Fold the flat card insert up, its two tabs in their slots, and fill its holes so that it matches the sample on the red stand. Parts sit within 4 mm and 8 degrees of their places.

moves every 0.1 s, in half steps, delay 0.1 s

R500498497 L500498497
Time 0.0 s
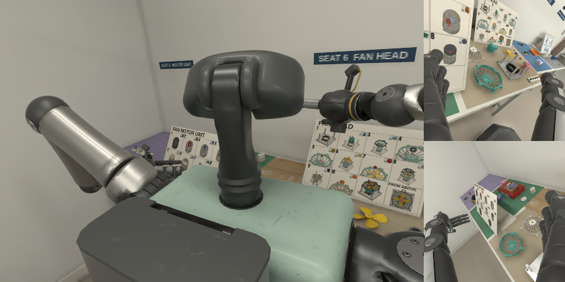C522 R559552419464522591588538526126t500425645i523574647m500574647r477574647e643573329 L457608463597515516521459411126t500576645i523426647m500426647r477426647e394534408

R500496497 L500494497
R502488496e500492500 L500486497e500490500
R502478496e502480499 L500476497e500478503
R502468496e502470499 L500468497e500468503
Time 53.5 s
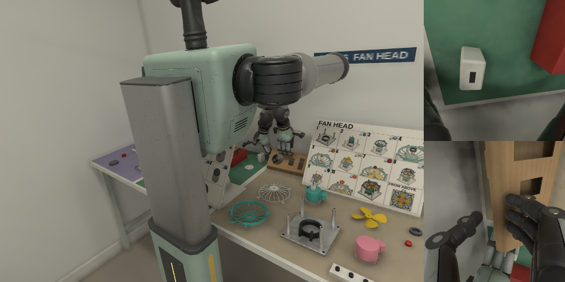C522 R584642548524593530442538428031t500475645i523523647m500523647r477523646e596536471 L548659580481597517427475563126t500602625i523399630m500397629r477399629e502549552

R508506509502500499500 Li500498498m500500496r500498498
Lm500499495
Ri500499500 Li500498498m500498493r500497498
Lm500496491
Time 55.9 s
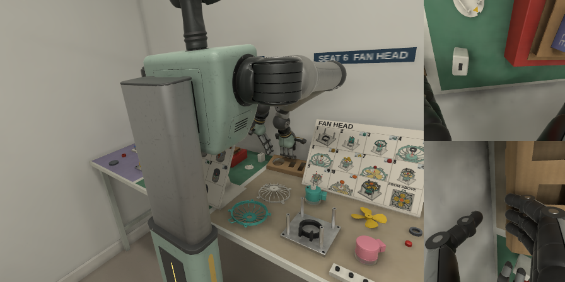C522 R587648553531587539446550432030t500475645i523523647m500523646r477523646e595541471 L542643577478596519425471560126t500602625i523399629m500401633r477399630e496534559

R500500497
L499498498
hold
hold
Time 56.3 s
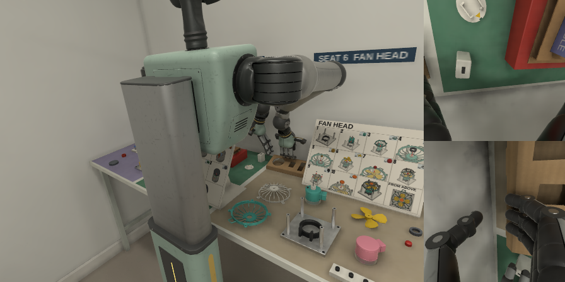C522 R587648553531587539446550432030t500475645i523523646m500523646r477523646e595541471 L542643576478596518425471560126t500602625i523399629m500401633r477399630e496534559

hold
L503500497500502500500
L509504498500506500500
L514510498500514500500
L519514497500518500500
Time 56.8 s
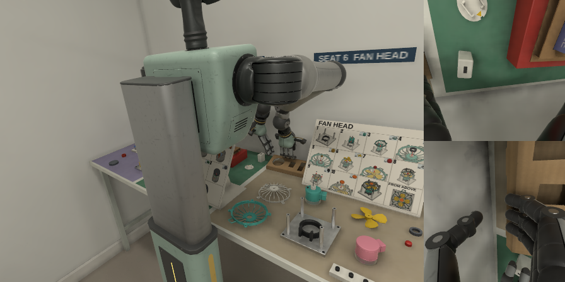C522 R587648553531587539446550432030t500475645i523523647m500523646r477523646e595541471 L544644576479596519429471564126t500602625i523399629m500401633r477399630e498535558

R499488496 L514524498500512500500
R496478493497500503500 L506532498500506500500
R490486482488502511500e500484503 L500530497
R485502471480502517500 L499522498r500498499
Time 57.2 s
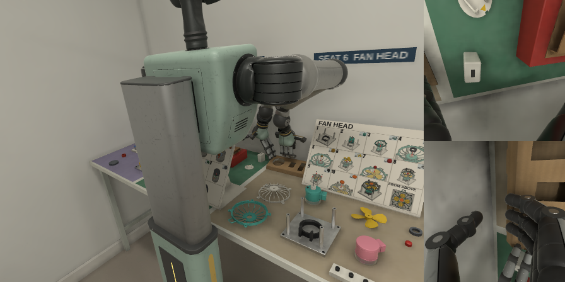C522 R586646551528589535444545430030t500475645i523523647m500523646r477523646e595539471 L546650576480596520433471568126t500602625i523399629m500401633r477399630e500539556

R480510465475502520500 L497512497
R479514460472500522500 Lm500499498r500499499
R479514460472500522500 Lm500498497
R481514463475500520500 Lm500497496
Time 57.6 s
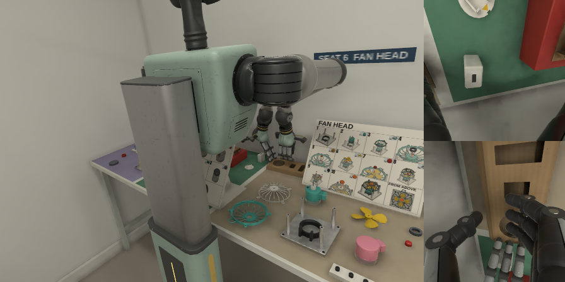C522 R581649543513598516438521424030t500475645i523523647m500523646r477523646e595540471 L546652576480596520433471568126t500602625i523399629m500402633r477398628e500540556

R485510473481500514500 Lm500497495
R491504484489502509500 Lm500496494
R496500493495502504500 L499500498m500495492
Lm500494491
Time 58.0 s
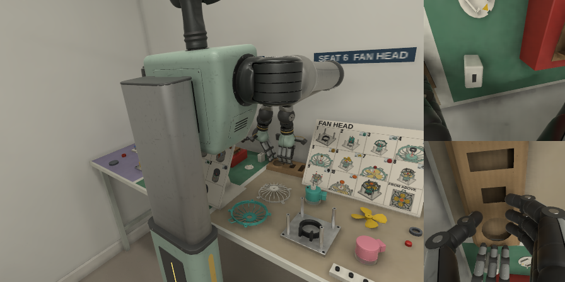C522 R579651539506600507436509423030t500475645i523523647m500523646r477523646e593541472 L546652576480596520433471568126t500602625i523399629m500401633r477398629e500540556

Lm500492488
Lm500490485
Rt500488500i500511500m500510500r500510500 Lm500496494
Rt500470500i500519502m500519502r500519502 Lm500501499
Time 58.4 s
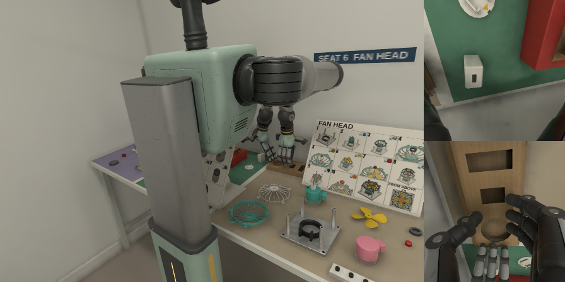C522 R579651539506600507436509423033t500473645i523525647m500524647r477525646e593541473 L546652576480596520433471568126t500602625i523399629m500395626r477398629e501540556

Rt500477501i500519502m500519502r500519502 Lm500503502
Rt500483501i500519501m500519501r500519501
Rt500490501i500519499m500519499r500519499
Rt500491501i500517499m500517499r500516499 Lm500499498
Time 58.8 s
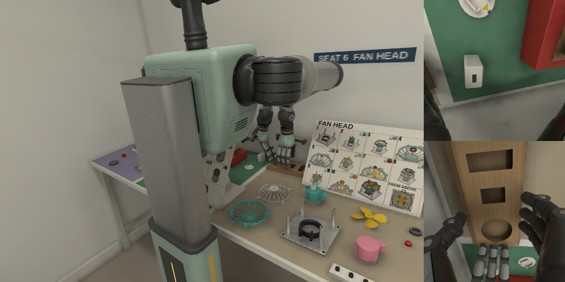C522 R579651539506600507436509423081t500450646i523549648m500548648r477548648e593541473 L546652576480596520433471568126t500602625i523399629m500401632r477398629e501540556

Rt500491501i500513499m500513499r500512499 Lm500499497
Rt500491500i500509499m500509499r500509499 Lm500498496r500498499
Rt500491500i500508500m500508500r500507500 Lm500497495r500499499
Rt500491500i500507500m500507500r500506500 Lm500496494
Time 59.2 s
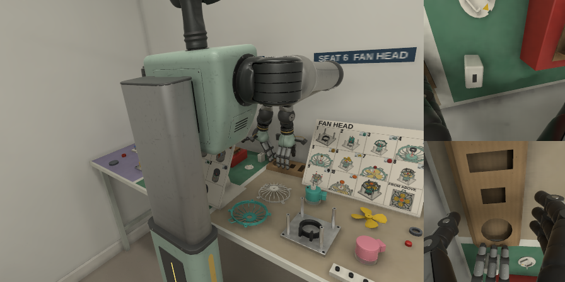C522 R579651539506600507436509423103t500441647i523562647m500561647r477561647e593541473 L546652576480596520433471568126t500602625i523399629m500401633r477397628e501540556

Rt500491499i500507500m500506500r500506500 Lm500496492
Rt500491498i500505499m500505499r500506499 Lm500495491
Rr500505499 Lm500493488
R500500497 Lm500491488
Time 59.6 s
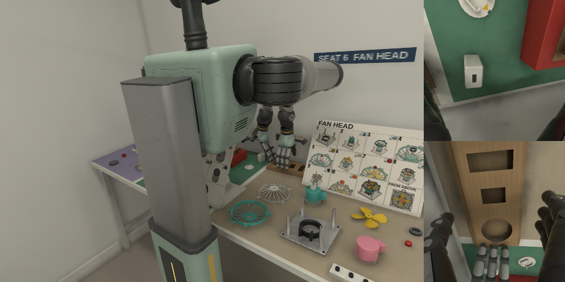C522 R579651539506600507437509423121t500430646i523570647m500569647r477569647e593541473 L546652576480596520433471568126t500602625i523399629m500399630r477398629e501540556

R502508499498498501500r500502500 Lm500497496
R503518500495498504500m500501500 Lm500501500
R503528503494500505500 Lm500502501
R501534502495500504500
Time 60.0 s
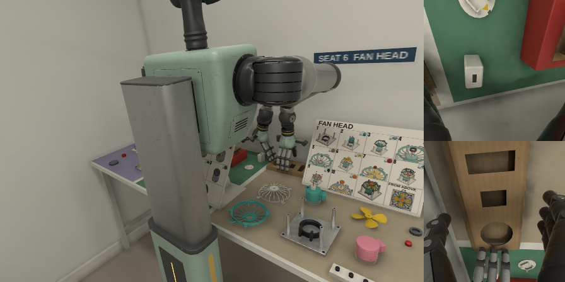C522 R580655540503600504437505423125t500428645i523571647m500571647r477571647e590544474 L546652576480596520433471568126t500602625i523399629m500400631r477398629e501540556

R499532498497500503500
R500522497497500503500 Lm500499498
R500510497 Lm500498497r500498499
Lm500498496
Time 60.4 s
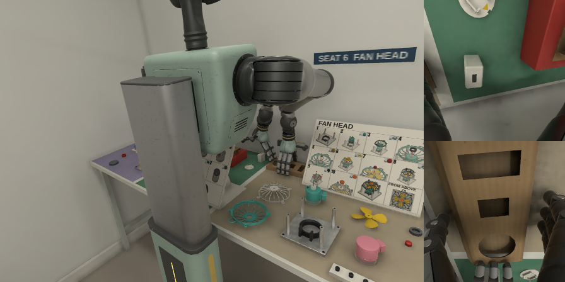C522 R580660540501600502437502423125t500428645i523571647m500571647r477571647e587548476 L546652576480596520433471568126t500602625i523399629m500401633r477398628e501540556

Lm500497495r500499500
Lm500496493r500501501
Rt500502500i500498500m500498500r500498500 Lm500496492
Rt500505500i500495500m500495500r500495500 Lm500494490
Rt500509500i500492500m500492500r500492500 Lm500492487r500501500
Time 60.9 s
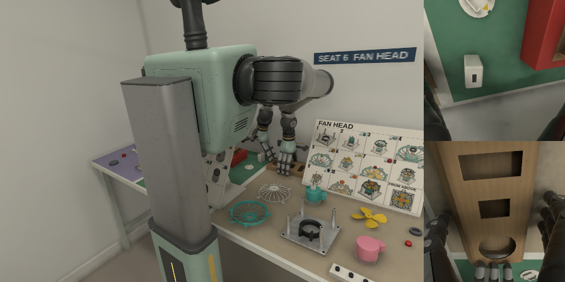C522 R580660540501600502437502423123t500429645i523570647m500570647r477570647e587548476 L546652576480596520433471568126t500602625i523399629m500400632r477397628e501540556

Rt500510500i500490500m500490500r500490500 Lm500492488
Rt500509500i500490500m500489500r500489500 Lm500498497
Rt500507500i500489500m500489500r500489500 Lm500502500r500501500
Rt500501501i500499500m500499500r500499500 Lm500502501
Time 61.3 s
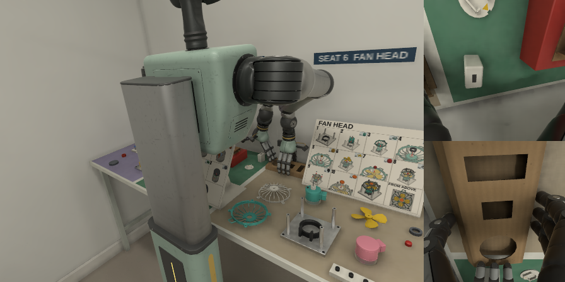C522 R580660540501600502437502423103t500438645i523559647m500558647r477558647e587548476 L546652576480596520433471568126t500602625i523399629m500397628r477398629e501540556

Rt500513503i500495501m500495501r500496501 Lm500500499
Rt500527503i500489502m500490502r500490502
Rt500530502i500486502m500486502r500486502 Lr500497498
Rt500527499i500481500m500481500r500481500 Lm500499498r500497497
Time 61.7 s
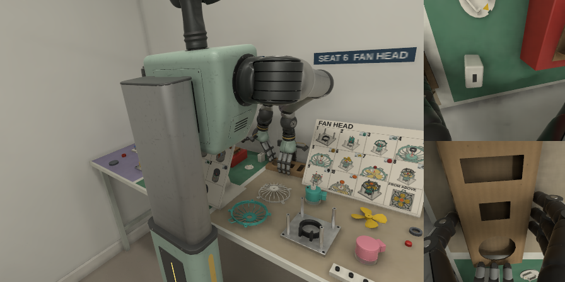C522 R580660540501600502437502422090t500447648i523555647m500555647r477554648e587548476 L546652576480596520433472568126t500602625i523399629m500401632r477400630e500540556

Rt500523496i500481499m500481499r500481499 Lm500498497r500497497
R497500497t500522496i500481499m500481499r500481499 Lm500497496r500497498
Rt500524496m500482499r500482499 Lm500496494r500496497
Rt500521497i500486499m500486499r500485499 Lm500496493
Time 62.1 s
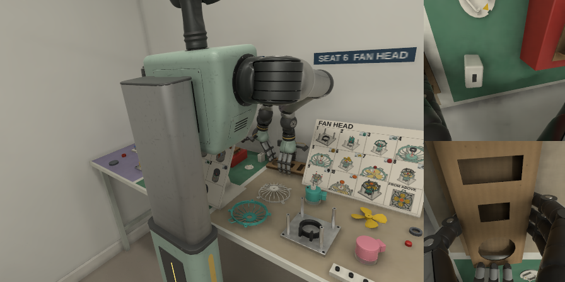C522 R580660540501600502437502422080t500451646i523549647m500549647r477549647e587548476 L546652576480596520433472568126t500602625i523399629m500402633r477397628e500540556

Rt500515499i500490500m500490500r500491500 Lm500495491
Rt500508500i500494500m500494500r500495500 Lm500494490r500501501
Rt500504500i500497500m500497500r500497500 Lm500491487
R497498497t500502500i500499500m500498500r500499500 Lm500494492
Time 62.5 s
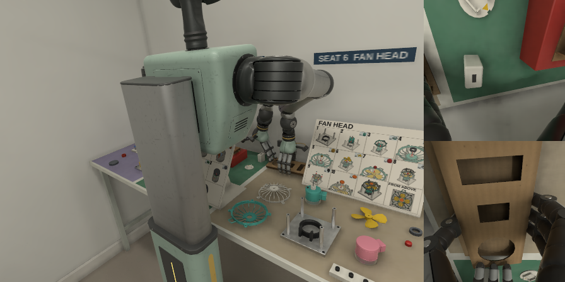C522 R580660540501600502437502422082t500449646i523549647m500549647r477548647e587548476 L546652576480596520433471568126t500602625i523399629m500399630r477396628e501540556

Rt500500501i500499500m500499500r500500499 Lm500499498r500501501
R499498496t500499500i500501500m500501500r500501500 Lm500501500r500502501
Rt500499500m500501500 Lm500501500
Rt500499500i500501500m500501500r500501500
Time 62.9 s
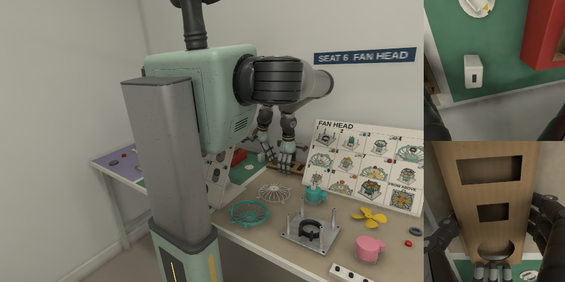C522 R580660540501600502437502423088t500445645i523551647m500550647r477550647e587548476 L546652576480596520433471568126t500602625i523399629m500399631r477398628e501540556

Rt500499500i500501500
hold
Rt500503500i500499500r500499500 Lr500498499
Rt500508500i500496500m500498500r500498500 Lm500499499
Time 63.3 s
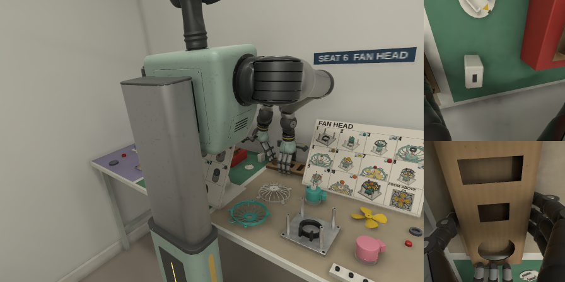C522 R580660540501600502437502423092t500442645i523552647m500551647r477551647e587548476 L546652576480596520433471568126t500602625i523399629m500401632r477400630e501540556

Rt500512501i500494500m500496500r500496500 Lm500498498r500498499
Rt500513500i500493500m500495500r500495500 Lm500498496
Rt500510500m500495500r500495500 Lm500497495
Rt500510500i500492500m500493500r500492500 Lm500496494
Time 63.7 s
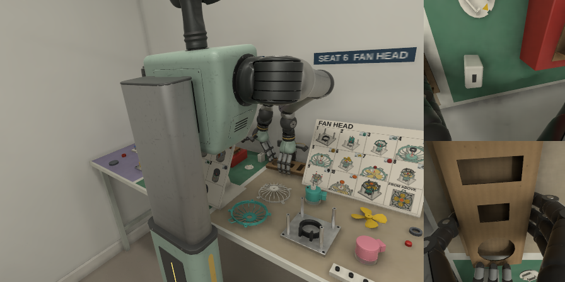C522 R580660539501600502437502423085t500448645i523550646m500550647r477550647e587548476 L546652576480596520433471568126t500602625i523399629m500401633r477397628e500540556

Rt500505500i500494500r500494500 L499498498m500495492
R497498497t500503500i500495500m500495500r500496500 Lm500495491r500501500
Rt500502500i500497500m500497500r500497500 Lm500495493
Rt500502500m500499500r500499500 Lm500497496
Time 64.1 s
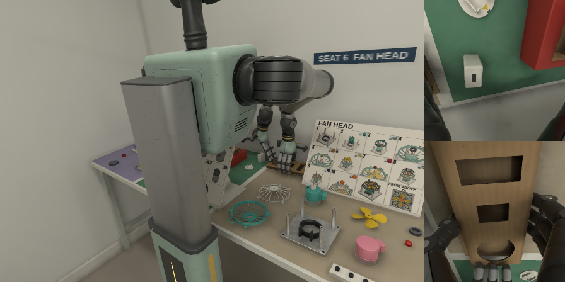C522 R579660539501600502437502423085t500446645i523549646m500549646r477548647e587548476 L546652576480596520433471568126t500602625i523399629m500399631r477398629e501540556

R500498497t500502500i500498500 Lm500498498
Rt500502500 Lr500499499
Rt500502500i500499500m500499500 Lm500498497
Rt500502500r500499500
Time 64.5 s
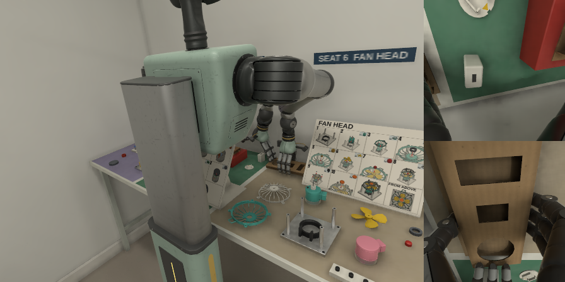C522 R580660539501600502437502422087t500445645i523549646m500549646r477549647e587548476 L546652576480596520433471568126t500602625i523399629m500400632r477399629e501540556

Rt500502500 Lr500498499
Lr500498498
Rt500502500 Lm500499498r500499499
Lm500498497
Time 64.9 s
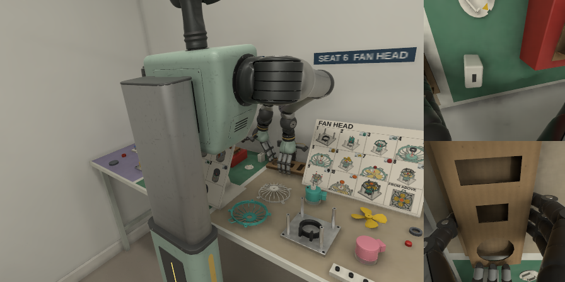C522 R580660539501600502437502423087t500444644i523549646m500549646r477549647e587548476 L546652576480596520433471568126t500602625i523399629m500401632r477397628e501540556

Lm500497495
Lm500496494
Lm500495493
Rt500501500i500499500m500499500r500499500 Lm500495491
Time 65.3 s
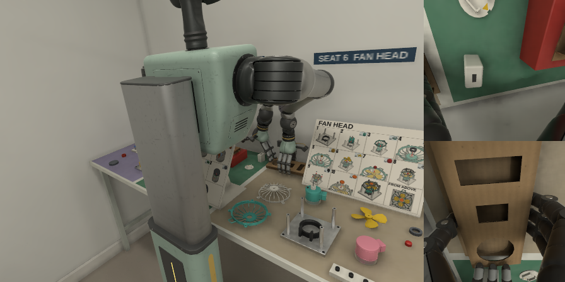C522 R580660539501600502437502423088t500444644i523549646m500549646r477549647e587548476 L546652576480596520433471568126t500602625i523399629m500401632r477398629e501540556

R499498498498500501500t500501500i500499500m500499500r500499500 L499502498m500494490
R499500498497500503500t500499500i500501500m500501500r500501500 Lm500492489
R500500497497500503500 L500502497m500498496
Rt500499500i500502500m500502500r500502500 L500502497m500499498
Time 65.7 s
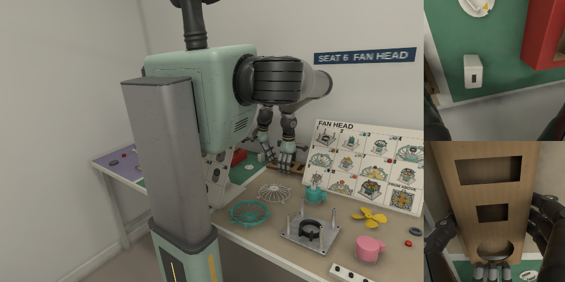C522 R580661540499600500437500422091t500442644i523550646m500550646r477550647e586549476 L546652576480596520433471568126t500602625i523399629m500397629r477398629e501541555

Rm500502500r500502500 Lm500500499
Rt500499500i500502500m500502500r500502500 Lm500499498
R497498497 Lm500498497
Ri500501500 Lm500498496
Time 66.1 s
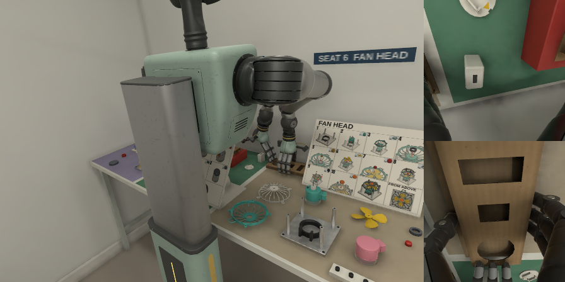C522 R580661539499600500437499423095t500440644i523553646m500552646r477551647e586549476 L546653576480596520433471568126t500602625i523399629m500400632r477398629e501541555

L499498498501498502500m500497495
Lm500497494
Ri500499500 Lm500497493
Rt500501500 Lm500496491
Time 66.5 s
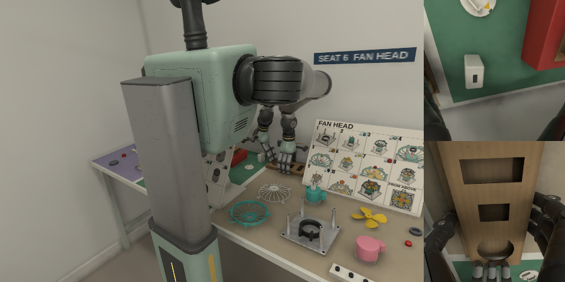C522 R580661540499600500437499423095t500440644i523553646m500552646r477552647e586549476 L546653576479596520433471568126t500602625i523399629m500400631r477398629e501541555

Lm500494489
Lm500492487
Rt500502501 Lm500493490e497514497
Lm500499498e492526499
Lm500503502e489530502
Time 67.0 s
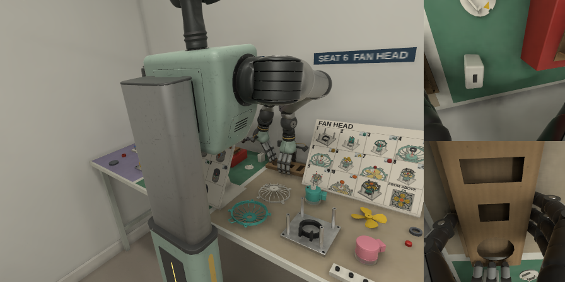C522 R580661540499600500437499423095t500440644i523553646m500552646r477552647e586549476 L546653576479596521433471568126t500602625i523399629m500394626r477398629e500543555

Le492530499
R500498497498500501500t500502500 L499500498
R500498497497500503500 L497504497500500500500m500499498
R500496497497500503500i500498500 L500504497m500498497
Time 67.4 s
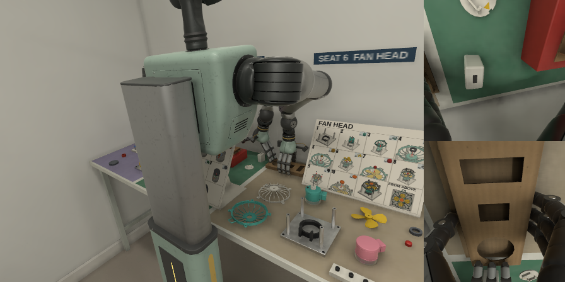C522 R580661540499600499437498423095t500440645i523553646m500553646r477552647e585549477 L546653576479596520432471568126t500602625i523399629m500400631r477398629e498547556

R499498496495500504500 Lm500498496
R500498497495500504500 L499504498m500497495
R499496498494500502500 Lm500497494
R499496498 Lm500497493
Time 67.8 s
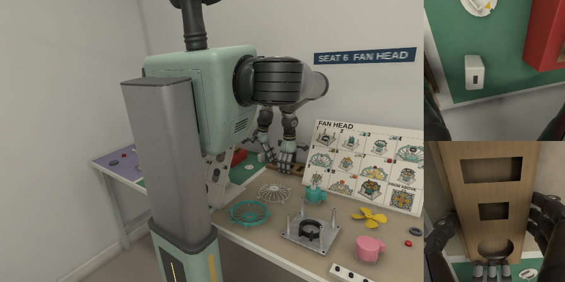C522 R580661540496600496437495423095t500440644i523553646m500553646r477552647e583550479 L546654576480596520432472568126t500602625i523399629m500400631r477398629e498547556

R500498497498500501500 Lm500495491
R500498497t500503500 Lm500493489
Rm500499500 L499502496m500491486
Ri500498500 Lm500490484
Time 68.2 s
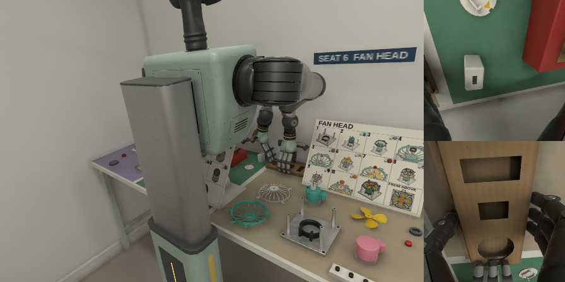C522 R580661540496600495437493423095t500440644i523553646m500553646r477552647e582550479 L546654576480596520432472568126t500602625i523399629m500397628r477398629e498548556

Lm500492485
Lm500501500
R499496496i500497500 Li500498499m500506506
Lm500507507
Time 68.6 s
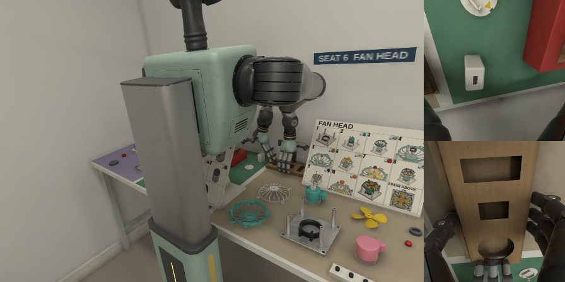C522 R580660540496600495437493423095t500440644i523553646m500553646r477552647e582550479 L546654576480596520432472568126t500602625i523399629m500393624r477398629e498548556

Li500498499m500503502
R499498496 Lm500501499
Lm500500498
Rt500506501i500497501r500498500 Li500501500m500499497
Rt500511502i500495501m500496501r500497501 Lm500499496
Rt500521501i500490500m500491500r500491500 Li500501500m500499495
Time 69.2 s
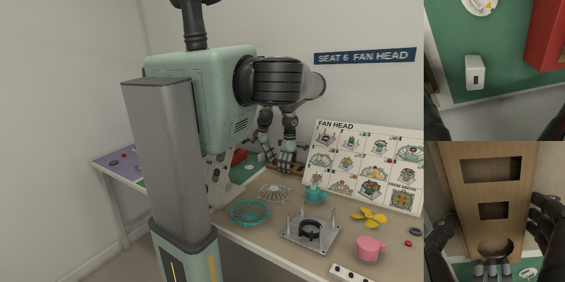C522 R580660540496600495437493423094t500440644i523553646m500553646r477552647e582550479 L546654576480596520432472568126t500602625i523397628m500398629r477398629e498547556

Rt500531499i500484500m500485500r500486500 Lm500498494r500498499
Rt500533498i500482500m500483500r500484500 Lm500497493
Rt500531498i500482500r500485500 L497504497m500496491
R499498496t500525499i500485500m500486500r500487500 L496506495m500494489
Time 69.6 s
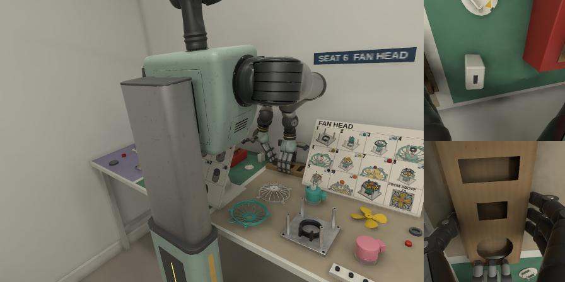C522 R580660540496600495437493423086t500446645i523550647m500550647r477549647e582550479 L546654576480596520432472568126t500602625i523398629m500396628r477397628e498548556

Rt500520499i500489500m500490500r500491500 L496506495m500493488
Rt500515500i500492500m500493500r500494500 L498506494m500493487r500501500
Rt500511500i500494500m500495500r500496500 L499506496m500500499
Rt500509500i500495500m500497500r500497500 Lm500505504
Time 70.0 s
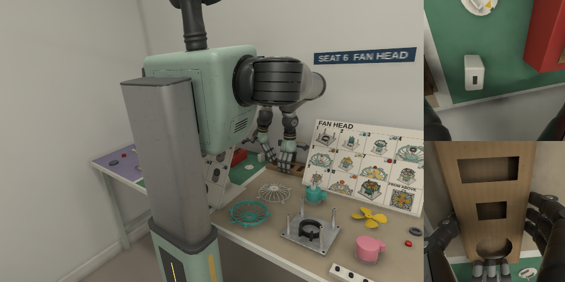C522 R580660539495600495437493423087t500445645i523550647m500550647r477549647e582550479 L546654576481596519432473568126t500602625i523398629m500391622r477397628e498548556

Rt500507500i500496500m500497500r500498500 Lm500506505r500501500
Rt500505500i500497500m500498500r500499500 Li500499499m500503502
Rt500504500m500498500 Lm500501500
R500496497503500497500t500502500i500498500m500499500r500499500 Lm500500499
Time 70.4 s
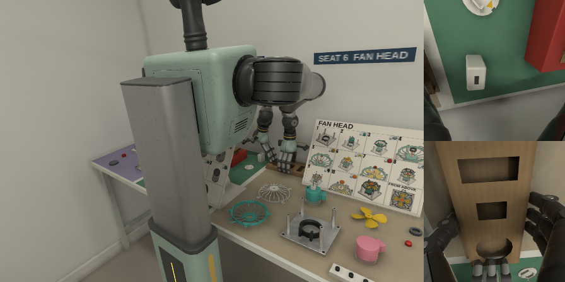C522 R580660539495600494437493423088t500444645i523551646m500550646r477550647e582550479 L547654576481596519432473568126t500602625i523399629m500397629r477399630e498548556

R500492497506500495500t500501500i500499500m500499500r500499500 Li500497498m500500497r500498498
Rt500500501i500501500m500501500r500501500 Lm500499496
R499496496503500497500t500499500 Lm500499495
Ri500502500m500502500r500501500 L493502498m500499494r500497497
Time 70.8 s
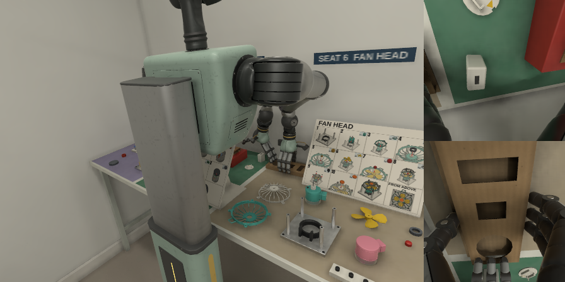C522 R580660539497600497437496423091t500443645i523551646m500551646r477550647e585549477 L547654576481596519432473568126t500602625i523396628m500397629r477399630e498548556

Rt500499500r500502500 L495498497m500497493
Rt500496500i500505500m500505500r500506500 L496492498i500501500m500496491r500497497
Rt500494500i500508500m500508500r500509500 L496484498i500501501m500494489r500496497
Rt500496500 L497478497i500501501m500497495
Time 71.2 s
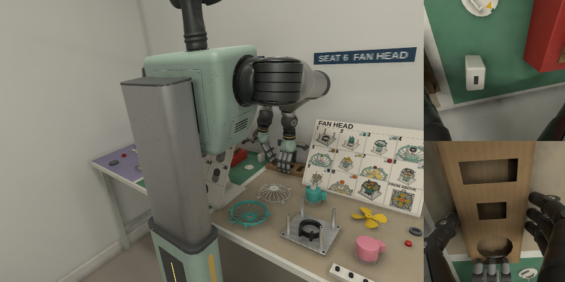C522 R580660539498600497437497423094t500441645i523553646m500553647r477552647e585549477 L546654576480596520432472568126t500602625i523396628m500396628r477399630e498547556

Rt500498500i500504500 L500478497m500502501r500498499e507484496
L500484497m500503502r500501501e509484495
Lm500502501
Lm500499498
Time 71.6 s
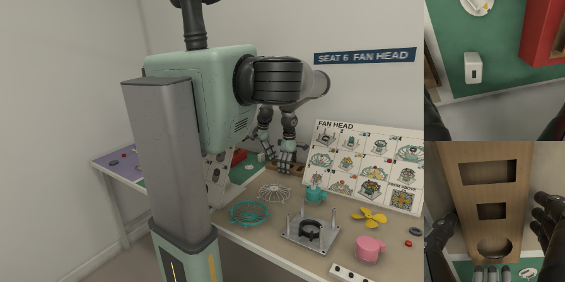C522 R580660539498600497437497423104t500438645i523560647m500559647r477560647e585548477 L546650576479596520433471568126t500602625i523397628m500400631r477396628e498544557

L499498498r500501500
hold
Rt500501500 Lt500499501i500502501m500497497r500502501
Lt500493507i500508507m500501500r500507506
Lt500484514i500518512m500513508r500516511
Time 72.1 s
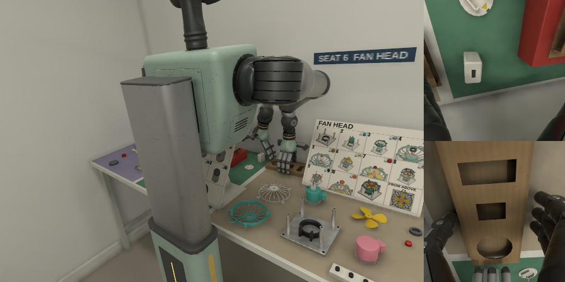C522 R580660539498600497437497423104t500438645i523560647m500559647r477560647e585549477 L546650576479596520433471568126t500601626i523400630m500403634r477401631e498544556

Lt500477517i500524515m500517510r500522514
Lt500478515i500521512m500515508r500521512
Li500513507m500507503
hold
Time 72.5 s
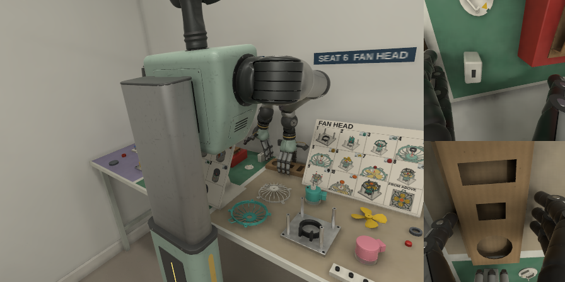C522 R580660539498600497437497423103t500438645i523560647m500559647r477560647e585549477 L546650576479596520433471568126t500580643i523423645m500424648r477423645e498544556

hold
L497498497m500496497
R499490498t500504500i500496500m500496500r500497500 L497492497t500496500i500504500m500503498r500505500
R500478500t500504501i500498500m500498500r500499500 L499480498t500493500i500507500m500507498r500508500e504480499
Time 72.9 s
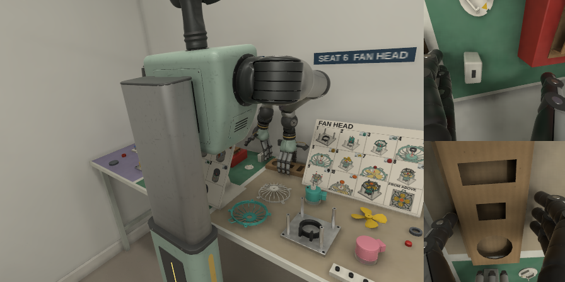C522 R580659539498600497437497423102t500439645i523559647m500559647r477559647e585548477 L546649576479596520433471568126t500575645i523427647m500427649r477427646e498544557

R502458499t500515502i500492501m500492501r500493501 L499470498499510498500t500490500i500510500m500510498r500510500e500464506
R498434494t500501500i500498500m500498500r500498500 L499468496492524497500t500489500i500510500m500507498r500510500
R485424476501498502500t500503500i500497500m500497500r500497500 L498476494486540496500t500490500i500510500m500507499r500510500
R466428452501494502500t500513500i500491500m500492500r500492500 L497486497482554495500t500492500i500511500m500508500r500511500
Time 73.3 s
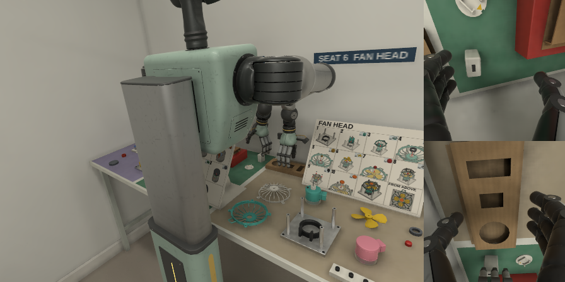C522 R578647538498600498437497422091t500445646i523555647m500554647r477555647e591540474 L546644575485597518445476580107t500563646i523439647m500438647r477440647e494536560

R453440434500492503500t500498500i500501500m500501500r500500499 L500492497478560493500t500494499i500511500m500510500r500511500
R448448426500492503500t500496499i500502500e542466466 L500494497478562493500t500494499i500511500m500511500r500512500
R456456416500492503500r500504500 L500496497478562493500t500494499i500511500m500511500r500512500
R471462409500490503500r500502500 L500496497479562492500t500493500i500511500m500511500r500505500
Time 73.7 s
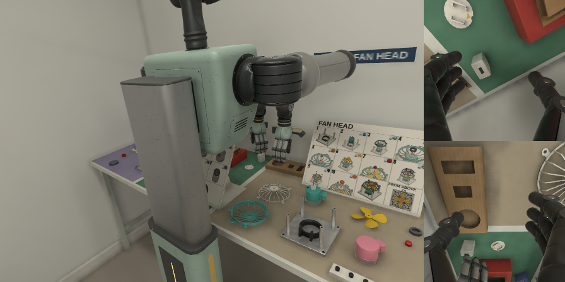C522 R568635522497600499442497419092t500445645i523554647m500554647r477554646e602532464 L547643575495600507487493599088t500556645i523452647m500451647r477454646e487533565

R492468403500488506500 L500496497484564488500t500492500i500504500m500505500r500505500
R515476402500488506500 L502496496487564485500t500491500i500504500m500505500r500504500
R535482403501488504500 L502496496489562481500t500490500m500504500
R547488405501486504500 L500496497490562479500t500498500i500503500m500503500
